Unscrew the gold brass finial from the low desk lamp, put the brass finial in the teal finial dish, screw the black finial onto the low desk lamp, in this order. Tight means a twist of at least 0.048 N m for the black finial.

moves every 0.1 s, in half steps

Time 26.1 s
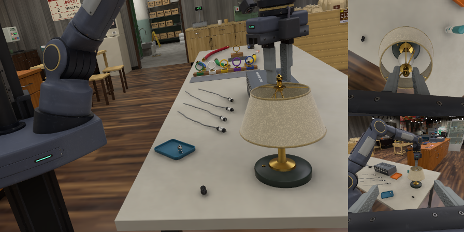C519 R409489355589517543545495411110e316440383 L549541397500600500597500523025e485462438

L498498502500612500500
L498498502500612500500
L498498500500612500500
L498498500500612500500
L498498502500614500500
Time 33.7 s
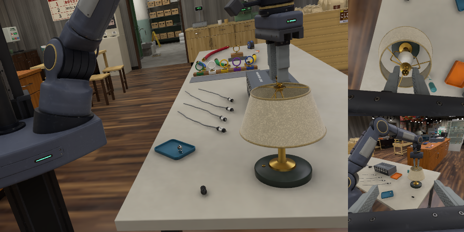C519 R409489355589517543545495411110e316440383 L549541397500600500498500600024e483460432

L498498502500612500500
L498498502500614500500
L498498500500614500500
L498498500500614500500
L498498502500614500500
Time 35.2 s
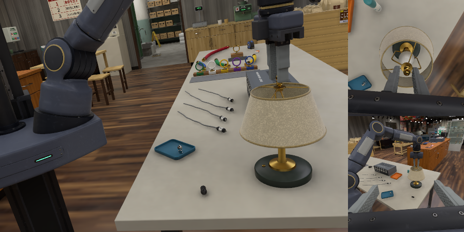C519 R409489355589517543545495411110e316440383 L549541397500600500505500400024e489464445

L498498500500560500500
hold
hold
L498498502500500500476
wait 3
L498498500
hold
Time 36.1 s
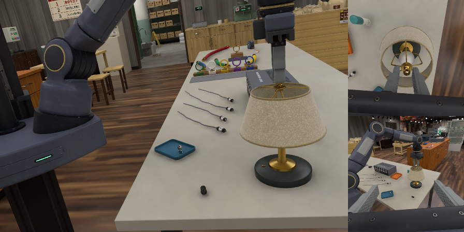C519 R409489355589517543545495411110e316440383 L549541397500600500479500402024e490465445

hold
hold
hold
hold
L498498502500486500500
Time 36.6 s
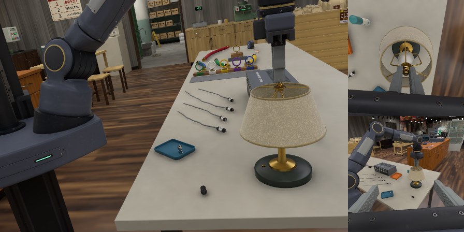C519 R409489355589517543545495411110e316440383 L549541397500600500479500402012e490465445

L498498502500444498500
L498498502500406498500
L498498504500388500500e495496491
L498498504500386500500
L498498504500386500500
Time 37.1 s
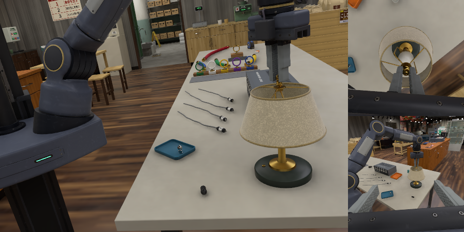C519 R409489355589517543545495411110e316440383 L549541397500600500553500415012e488464443

L498498504500384500500
L498498504500388500500
L498498504500386500500
L498498504500386500500
L498498504502386502500
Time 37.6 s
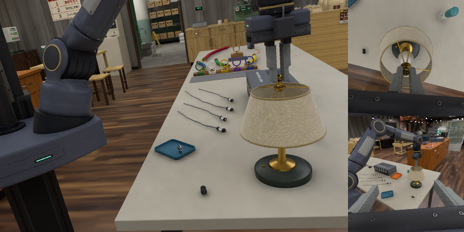C519 R409489355589517543545495411110e316440384 L549541397500600499599500514012e486462439

L498498504500386502500
L498498504500388500500
L498498504502388500500
L498498504502388500500
L498498504500386500500
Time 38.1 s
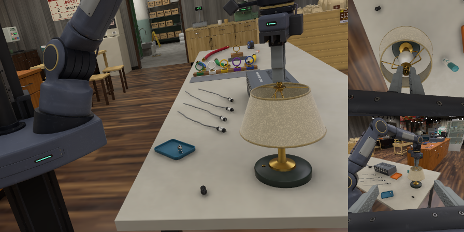C519 R409489355589517543545495411110e316440384 L549541397500600500538500592012e484461435

L498498504500386500500
L498498504500386500500
L498498504500386500500
L498498504500386500500
L498498504500388500500
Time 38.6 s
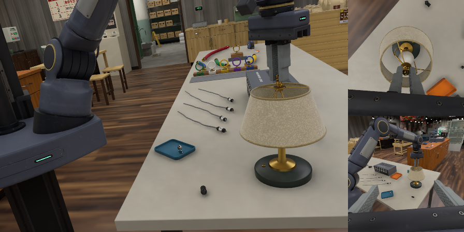C519 R409489355589517543545495411110e316440384 L549541397500600500439500579012e481460430

L498498502500388500500
L498498502500386500500
L498498502500388500500
L498498502500386500500
L498498502500388500500
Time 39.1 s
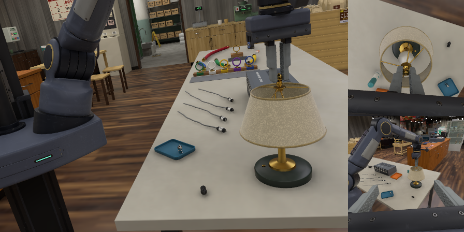C519 R409489355589517543545495411110e316440384 L549541397500600500401500487012e479460424

L498498502500388500500
L498498502500388500500
L498498502500400500500
L498498502500440500500
hold
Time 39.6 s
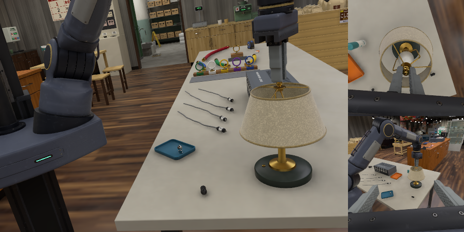C519 R409489355589517543545495411110e316440384 L549541397500600500438500421012e477461419

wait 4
L498500502
hold
hold
L498500502500500500512
hold
hold
hold
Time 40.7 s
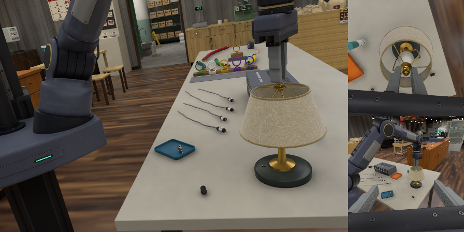C519 R409489355589517543545495411110e316440383 L549541397500600500438500421024e477461419

hold
hold
L498498502500514500500
L498498502500556500500
L500498502500594500500
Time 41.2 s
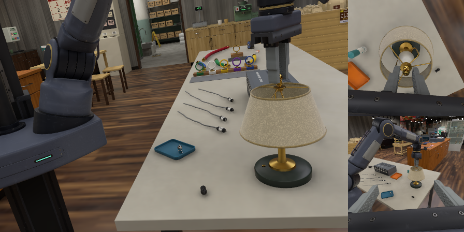C519 R409489355589517543545495411110e316440384 L549541397500600500420500440024e477461420

L500496502500612500500
L498496500500614500500
L498498500500612500500
L498500502500614500500
L498498502500614500500
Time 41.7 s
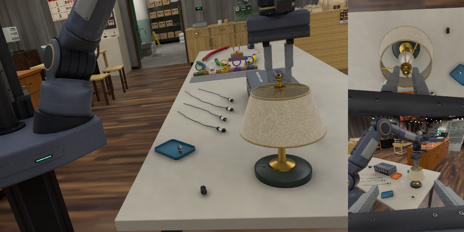C519 R409489355589517543545495411110e316440384 L549541397500600500408500539024e480460426

L498498502500614500500
L498498502500614500500
L498498502500614500500
L498498502500614500500
L498498500500614500500
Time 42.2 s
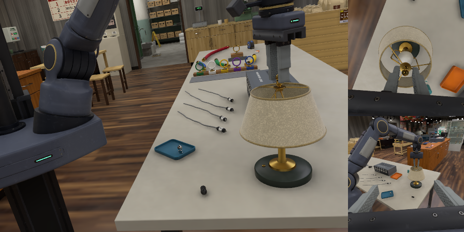C519 R409489355589517543545495411110e316440383 L549541397500600500476500597024e482460431

L498498500500614500500
L498498502500614500500
L498498502500614500500
L498498502500614500500
L498498502500612500500
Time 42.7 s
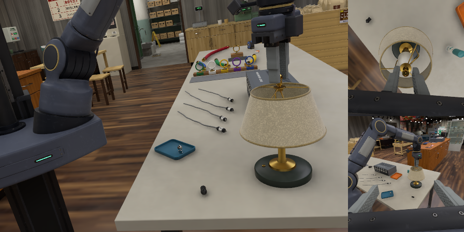C519 R409489355589517543545495411110e316440383 L549541397500600500578500562024e484461436

L498498502500614500500
L498498500500616500500
L498498500500614500500
L498498500500612500500
L498498502500612498500
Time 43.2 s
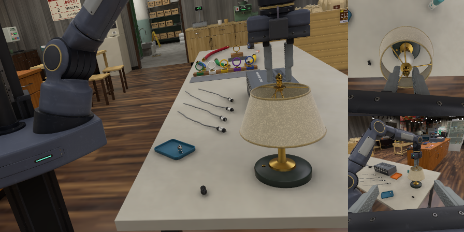C519 R409489355589517543545495411110e316440383 L549541397500600500593500463024e487462440

L498498502500614498500
L498498502500614500500
L498498502500612500500
L498498502500612500500e512512519
L498498500500616500500
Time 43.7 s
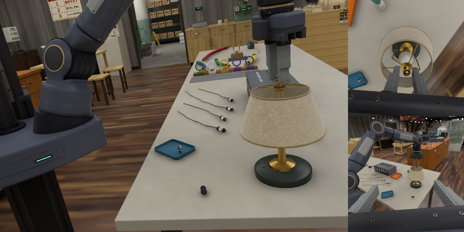C519 R409489355589517543545495411110e316440383 L549541397500600500515500401024e489464444

L500500502500600500500
L498498500500556500500
L496498502500520500500
hold
L498498502500500500476
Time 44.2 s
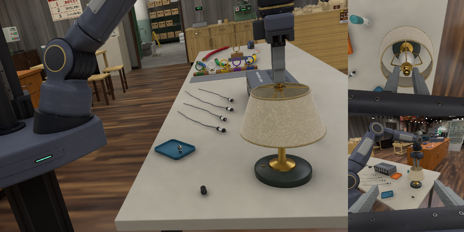C519 R409489355589517543545495411110e316440384 L549541397500600500479500402024e490465446

hold
hold
L498498500
hold
hold
L498498502500486500500
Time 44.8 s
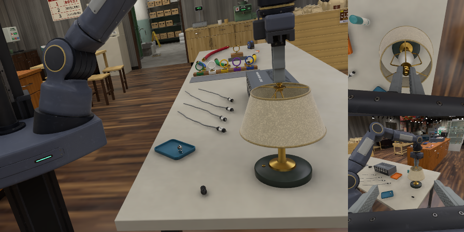C519 R409489355589517543545495411110e316440384 L549541397500600500480500402012e490466446

L498498502500444498500
L498498502500406498500
L498498502500388500500
L498498502500384500500
L498498504500386500500
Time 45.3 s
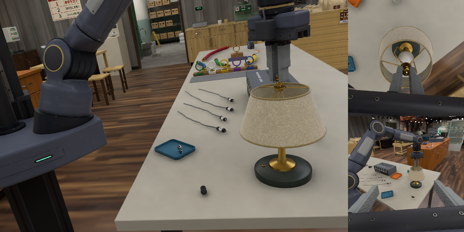C519 R409489355589517543545495411110e316440384 L549541397500600500563500423012e488464443

L498498504500388500500
L498498504500388500500
L498498504500386500500
L498498504502386500500
L498498504502386500500
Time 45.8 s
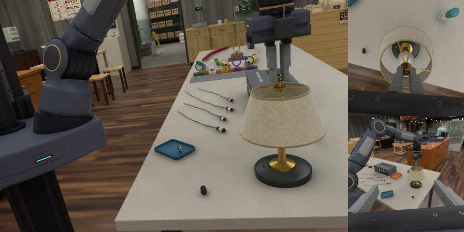C519 R409489355589517543545495411110e316440384 L549541397500600500599500514012e486462439

L498498504500388500500
L498498504500386500500
L498498504500388502500
L498498504500384502500
L498498504500386500500
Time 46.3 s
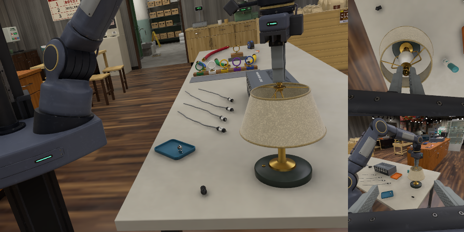C519 R409489355589517543545495411110e316440384 L550541397500600500546500589012e484461435

L496498504502388500500
L496498504500388500500
L496498504500386500500
L496498504500388500500
L496498502500386502500
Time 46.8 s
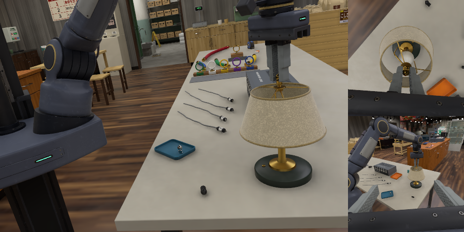C519 R409489355589517543545495411110e316440384 L550541397501600500439501579012e481460430

L496498502500388502500
L498498502500386500500
L498498502502388500500
L498498502500386500500
L498498502500386500500
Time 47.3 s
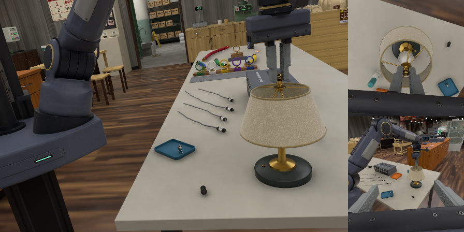C519 R409489355589517543545495411110e316440384 L549541397500600500401500487012e479460424

L498498502500386500500
L498498502500388500500
L498496502500400500500
L498496502500442500500
hold
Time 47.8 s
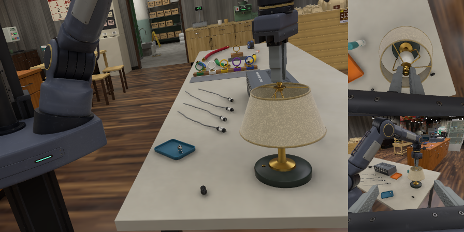C519 R409489355589517543545495411110e316440384 L549541397500600500438500421012e477461419

hold
L498498502500500500512
hold
hold
hold
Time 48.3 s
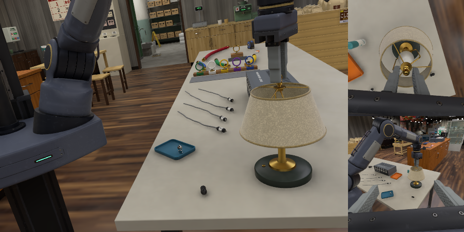C519 R409489355589517543545495411110e316440384 L549541397500600500439500421024e477461419

L498498502500502500500
L498498502500534500500
L498498502500578500500
L500498500500606500500
L500498500500612500500
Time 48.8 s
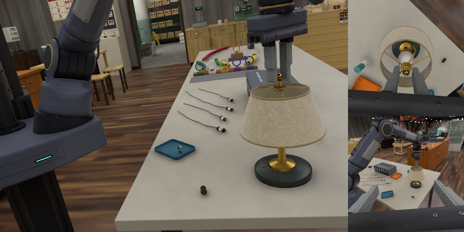C519 R409489355589517543545495411110e316440384 L550541397500600500406500467024e478461422

L498498502500610500500
L498498502500614500500
L498498502500616500500
L498498502500610500500
L498498502500614500500
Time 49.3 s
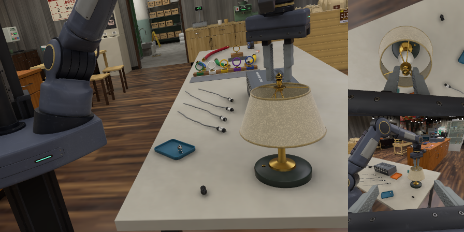C519 R409489355589517543545495411110e316440384 L549541397500600500423500564024e480460427

L498498502500614500500
L498498502500612500500
L498498500500614500500
L498498502500614500500
L498498502500614500500
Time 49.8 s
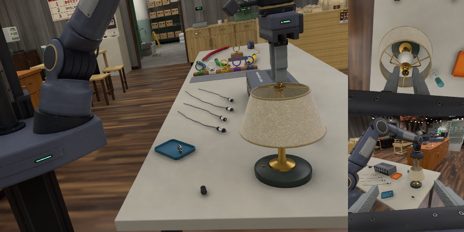C519 R409489355589517543545495411110e316440384 L549541397500600500516500599024e483460433

L498498502500612500500
L498498500500614500500
L498498500500612500500
L498498502500610500500
L498498502500614500500
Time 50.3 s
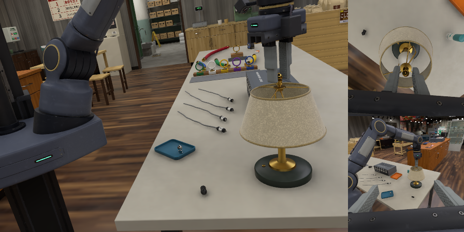C519 R409489355589517543545495411110e316440384 L549541397500600500593500537024e485461437

L498498502500614500500
L498498500500614500500
L498498502500612500500
L498498502500610500500e512508519
L498498502500612500500
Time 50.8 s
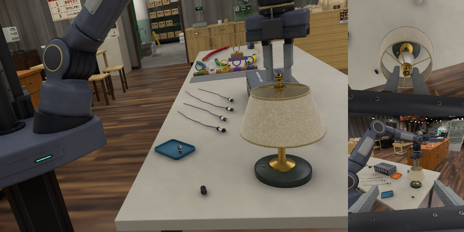C519 R409489355589517543545495411110e316440384 L549541397500600500579500439024e487463441

L498498500500612500500
L498498500500610500500
L498498502500578500500
L498500502500536500500
hold
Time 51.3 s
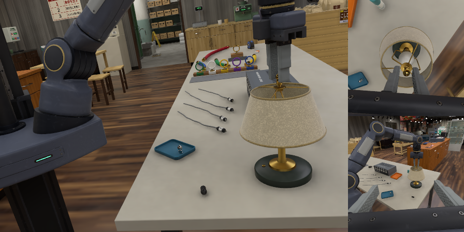C519 R409489355589517543545495411110e316440383 L549541397500600500524501403024e489464444

L498498500498500500476
hold
hold
hold
hold
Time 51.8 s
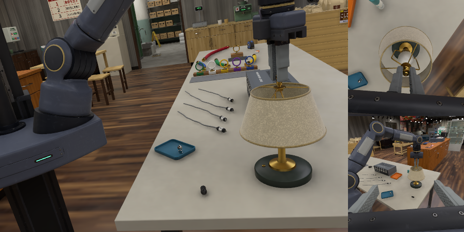C519 R409489355589517543545495411110e316440383 L549541397500600500524500403013e489464444

L498498502500466500500
L498498502502422500500
L498498502502396500500
L498498502500388500500
L498498502500386498500
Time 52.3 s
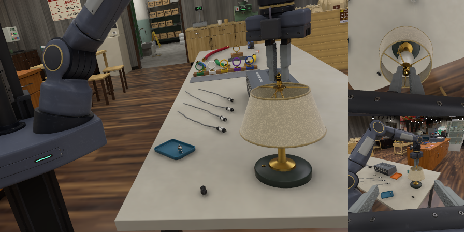C519 R409489355589517543545495411110e316440383 L549541397500600500585500448013e488463442

L498498502500386500500
L498498502500388500500
L498498502500386500500
L498498502500386500500
L498498502500386500500
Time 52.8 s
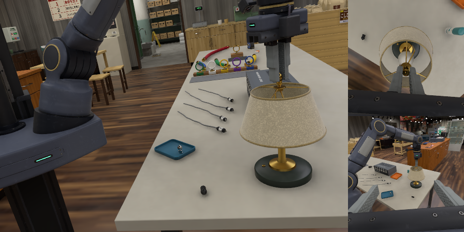C519 R409489355589517543545495411110e316440383 L549541397500600500593500536013e485461438

L498498502500386500500
L498498502500388500500
L498498502500386500500
L498498502500388500500
L498498502500386500500
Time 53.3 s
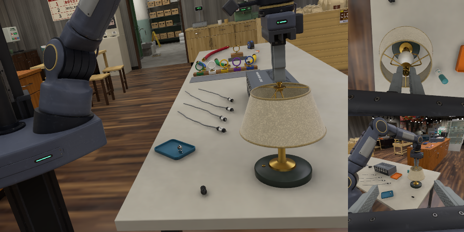C519 R409489355589517543545495411110e316440383 L549540397500600500506500600013e483460433

L498498502500386500500
L498498502500386500500
L498498502500386500500
L498496504500388500500
L498496504500388500500
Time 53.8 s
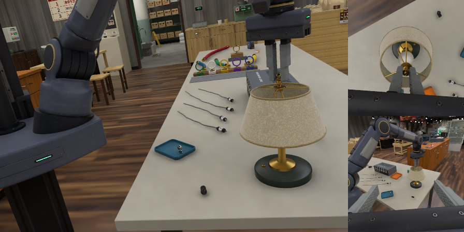C519 R409489355589517543545495411110e316440384 L549540397500600500423500564013e481460428

L498496504500388500500
L498496504500388500500
L498494504500386500500
L498494504500388500500
L498494502500388500500e494502483
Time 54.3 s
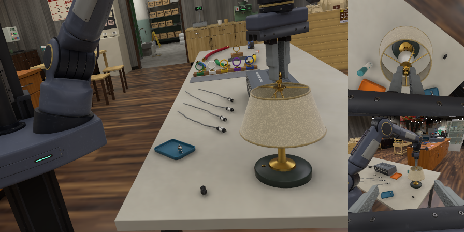C519 R409489355589517543545495411110e316440384 L549540397500600500410500457013e478460423

L498496500500388500500
L498496500500422500500
L498498500500466500500
hold
hold
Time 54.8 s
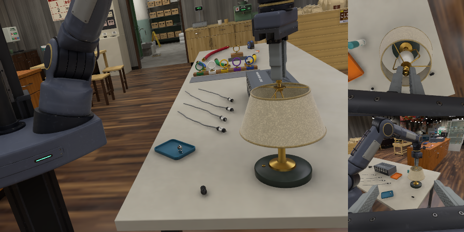C519 R409489355589517543545495411110e316440383 L549540397500600500438500421013e477461420

L496478504
L489456509
L469446525
L448454541
L428476555
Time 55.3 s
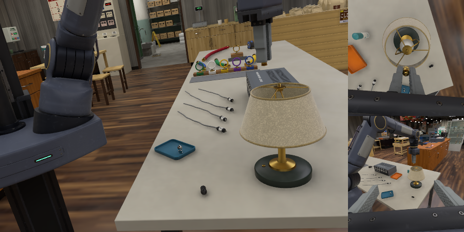C519 R409489355589517543545495411110e316440383 L542530403500600499438500421013e471453426

L417502564502500500500
L413524568
L415536566
L417544564
L422550563
